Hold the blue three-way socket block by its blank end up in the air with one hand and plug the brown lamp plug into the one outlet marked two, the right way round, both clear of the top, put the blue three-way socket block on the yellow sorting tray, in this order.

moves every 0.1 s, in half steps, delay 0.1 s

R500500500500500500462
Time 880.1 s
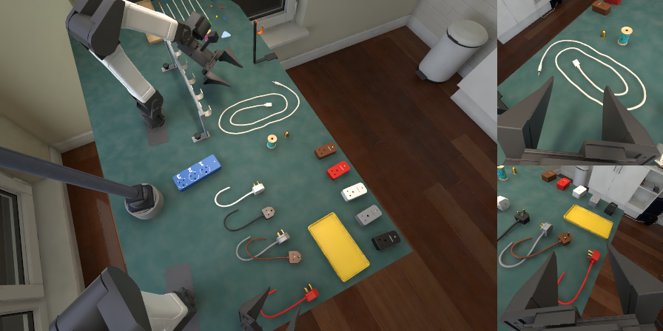C565 R518657239564542564577455454075 L491658405579549464449521417075

R501502503496498498500
R502504505491494496500
R502506510481488494500
R503510514473484493500
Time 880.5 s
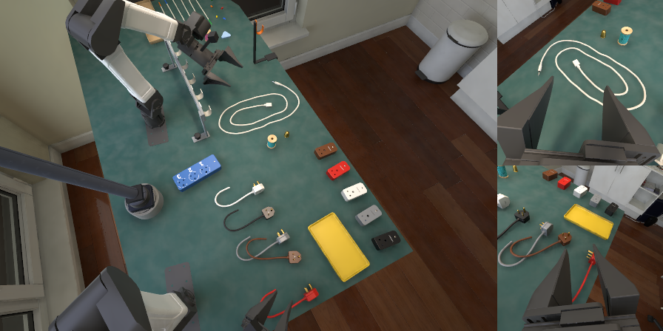C565 R518657240563543564577452457037 L491658405579549464449521417075

R504510517465480490500
R504512517464478487500
R502512516462478486500
R503514514462478486500
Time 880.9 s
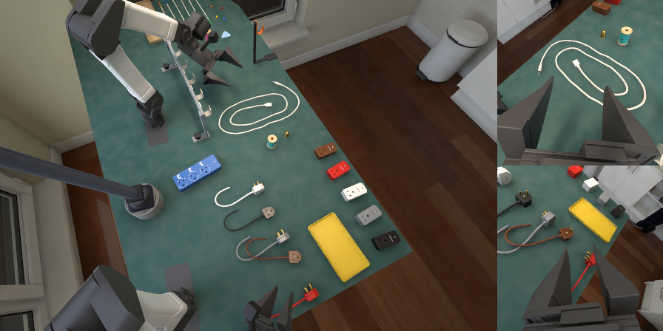C565 R519659243559552562577440477037 L491658405579549464449521417075

R503516514461476485500
R503516514462476488500
R503516514462478486500
R505514515461478485500
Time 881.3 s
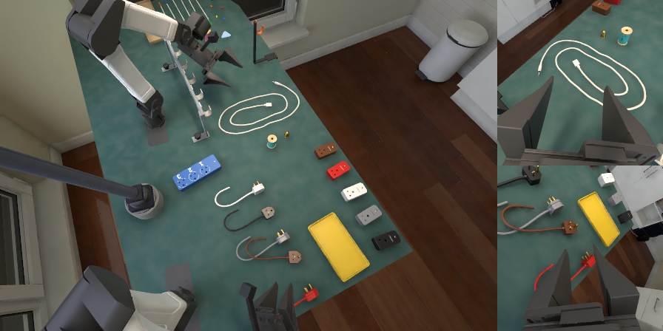C565 R520661246555561557573432503037 L491658405579549464449521417075

R504514517461478485500
R505514515461478485500
R505516515461478485500
R507516514462478486500
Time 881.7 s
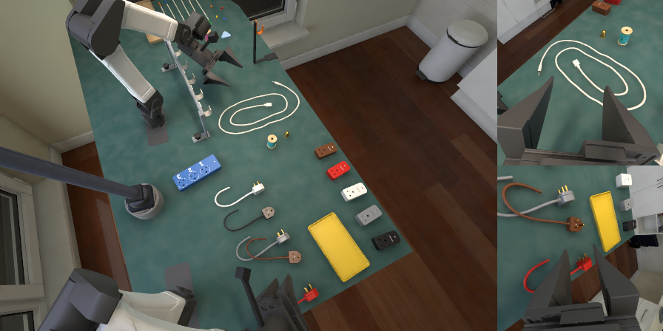C565 R520664249554569549565429529037 L491658405579549464449521417075

R507514514462478486500
R507512514461478485500
R506512516461478485500
R509510515461478484500
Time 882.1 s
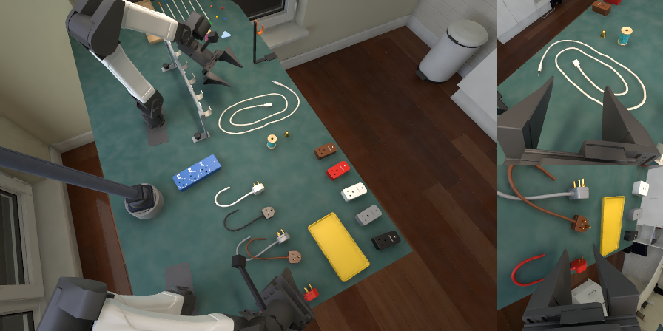C565 R521667252553575539553435554037 L491658405579549464449521417075

R510508517463478484500
R510508517463478484500
R510508517463478484500
R513508516463478484500
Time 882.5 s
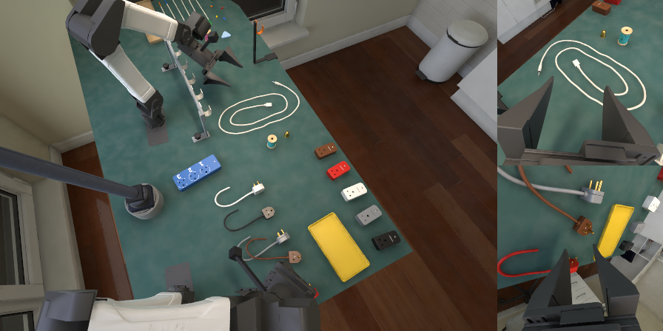C565 R523669256556578528539446574037 L491658405579549464449521417075

R514508519463478484500
R511510520461478484500
R510512522461478485500
R512512518462478486500
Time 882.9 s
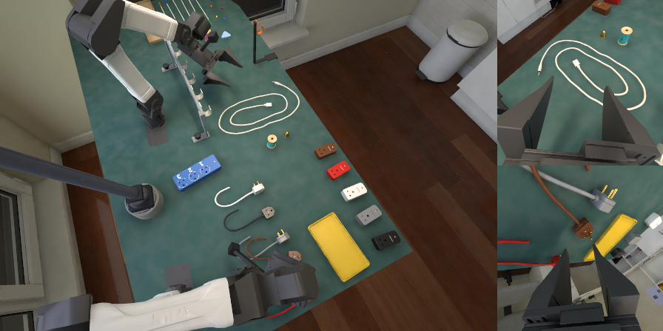C565 R525670259560578517524462590037 L491658405579549464449521417075

R510512517462478486500
R510510517463478484500
R509510519467480486500
R507510518469480487500
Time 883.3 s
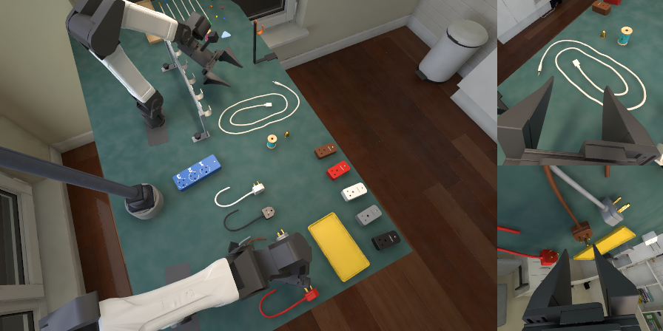C565 R526673263565576507509484598037 L491658405579549464449521417075

R506508518474484489500
R505504513480488491500
R503504508487494495500
hold
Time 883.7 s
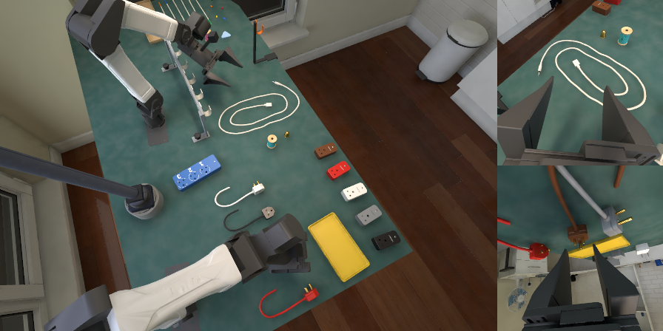C565 R527674266569573502499498600037 L491658405579549464449521417075

hold
hold
R513504495500498494500
R523508492502498490500
R526516496502498490500
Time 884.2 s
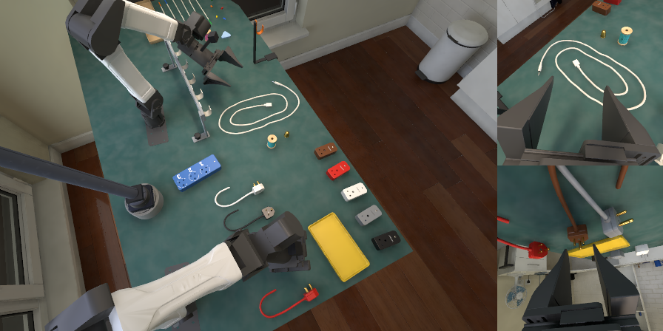C565 R528675265570571502498499600037 L491658405579549464449521417075

R524520499
R517520501502498496500
R513516501
R506510500
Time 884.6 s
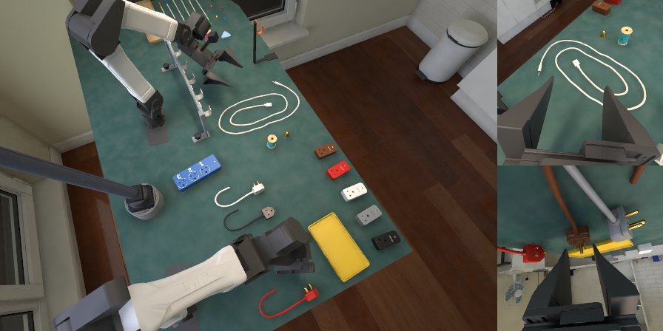C565 R532678265573568502498499600037 L491658405579549464449521417075

hold
R502502501
hold
R502502501500500500463
hold
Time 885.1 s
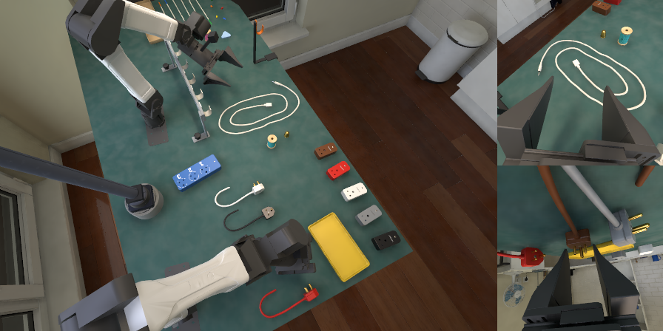C565 R533679265573568503498498600037 L491658405579549464449521417075

hold
hold
R501496503 L500500500500500500479
R502484501
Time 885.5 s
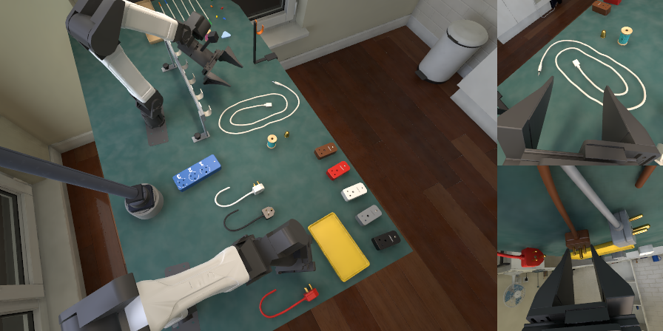C565 R533679265573568503498499600030 L491658406579549464449521417073

R500468500
R498450504501496498500 L503498493500504500500
R492438508501492498500 L503496482500508500500
R481436518503484497500 L508492460497518501500
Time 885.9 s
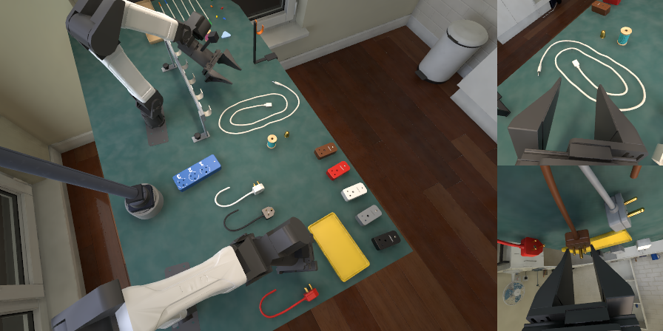C565 R533673265574568504496498600030 L491658405579549463448521417054

R469440532504474495500 L514490436495528502500
R461446542507466494500 L517486418494536504500
R456450547508462492500 L514484410494540504500
R449456548508462491500 L512484405492542503500
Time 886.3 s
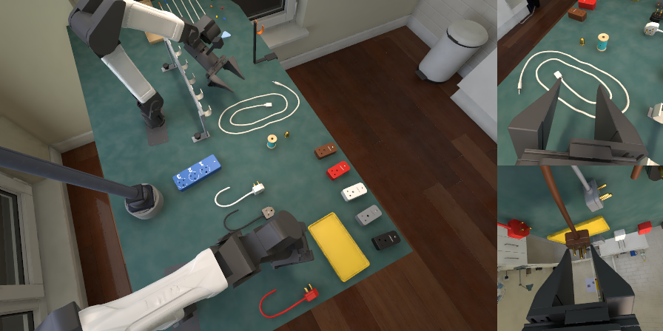C565 R527662271574565518480495598030 L494656393570549448434517427054

R444460550508460491500 L510486404491542505500
R440466550510460491500 L510486404493542506500
R440468550510458491500 L509486406493540506500
R442474549510458491500 L509486408493540506500
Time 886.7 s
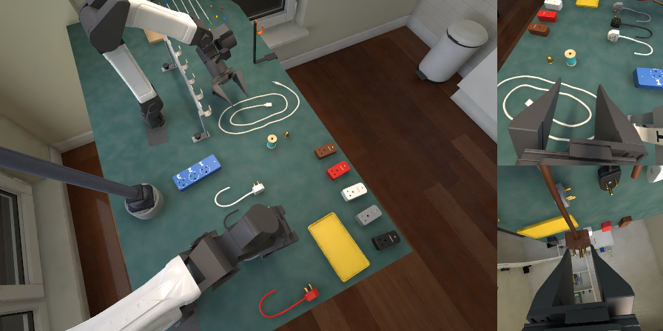C565 R517654281571558540456491590030 L496654376551549430416512447054

R443478552510458491500 L506486409492540508500
R445480553510460491500 L503486410493540506500
R447476554513460490500 L499486410493540506500
R446474555515460489500 L496482412494540504500
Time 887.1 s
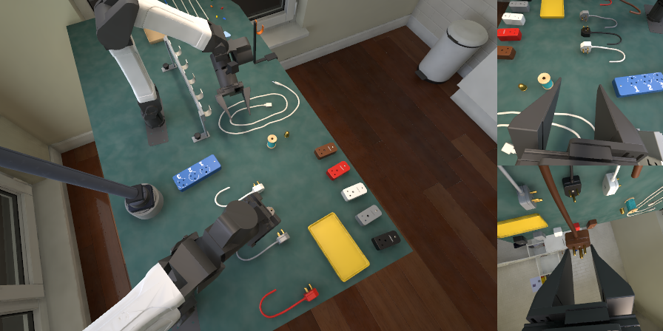C565 R507650290561552560435489575030 L496651359529548417405506470054

R444472556515460489500 L491478414494538504500
R442472556515460489500 L486480414491538505500
R442472556514458488500 L482484414491536507500
R440472555513458490500 L476488414491536511500
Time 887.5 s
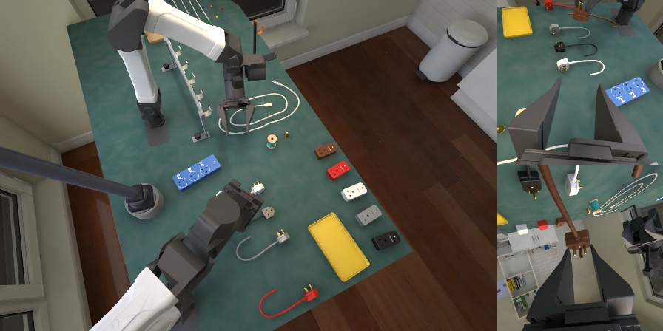C565 R497646300546542578418488555030 L494648343506545411400502494054

R441470553515460491500 L469486420493532512500
R443474548514464493500 L465486429494528515500
R449478544512468492500 L465486439494524515500
R460486533509476493500 L470488453495520511500
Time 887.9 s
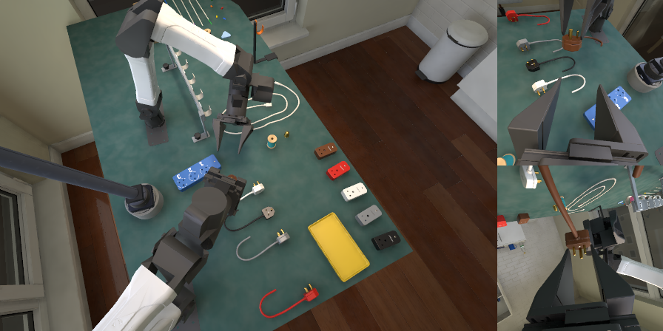C565 R486641309528533590406489533030 L488646329484541410401493514054

R471490522507482494500 L476492468497514507500
R484494513 L486496481
R492496508 L495498491498502504500
hold
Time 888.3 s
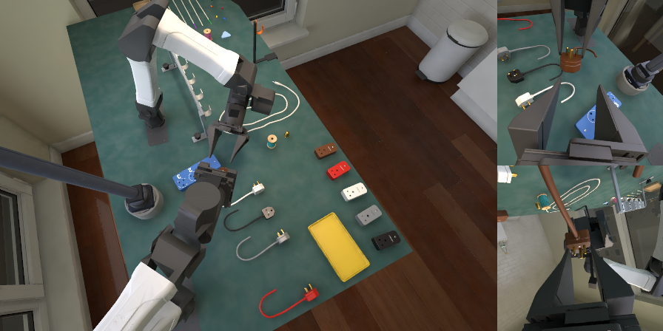C565 R481640313520530593403490523030 L484645323475539411403489522054

hold
L508496491494498504500
L515494480492498509500
L520494469487496514500
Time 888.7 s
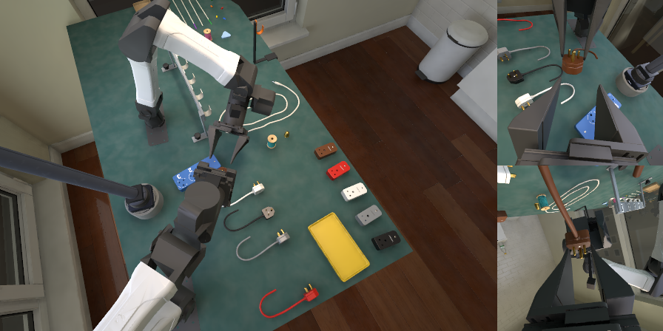C565 R481640313519530593403490523030 L485645322475538411403488522054

L520496463487496514500
L510502461491498511500
L498508464495500507500
L493510471
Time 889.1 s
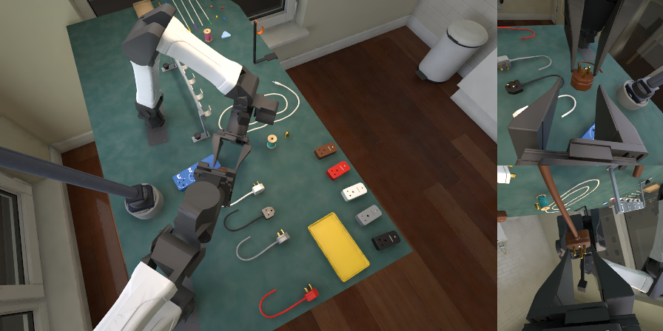C565 R481640313519530593403490523030 L487645316473530408404482522054

L493506480
hold
L498498495
L499496497497500501500
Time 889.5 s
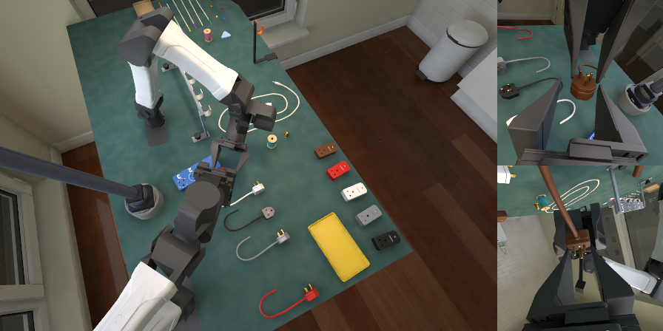C565 R481640313519530593403490523030 L486646312473530409404481522054

hold
L500496500497500501460
L500498500499500502460
L500498500500500500460
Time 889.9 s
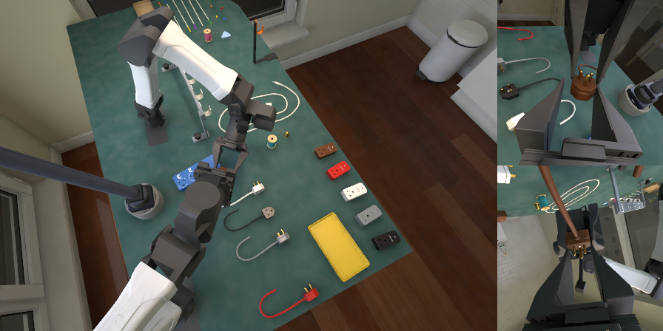C565 R481640313520530593403491524030 L486646312473530408404481522034

L500498500498500499490
R497496503502498501516 L500498500498500499490
L500498500498500499490
hold
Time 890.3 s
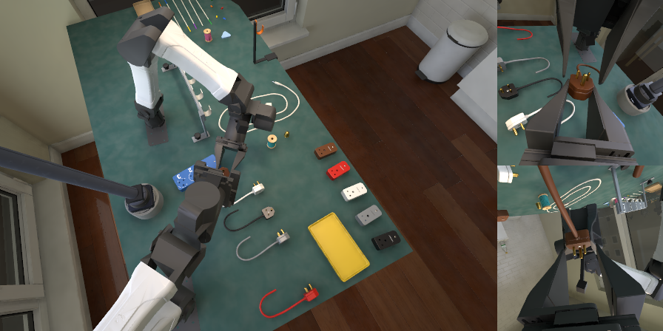C565 R481640313520530593403491524046 L486646312473530408404481522031

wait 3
R495486491
R491474479 L503496499
R490466467499498502500 L504498500498502495500
R490466463497500503500 L506498500496502490500
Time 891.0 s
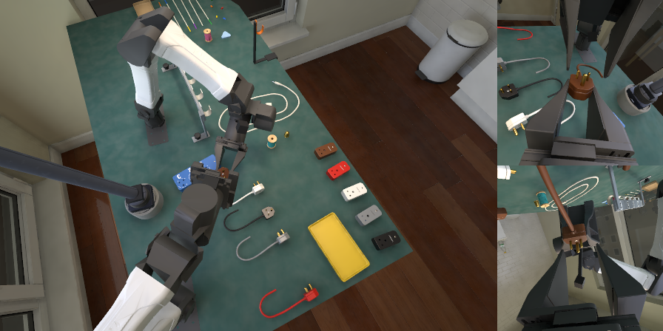C565 R481637311520529594403491523046 L486646312473530408404481522031

R489478469493502506500 L508500501494506478500
R488490482490502509500 L512502503492508468500
R489502491486504512500 L513504505490508461500
R489504495486506512529 L513506505489508459500
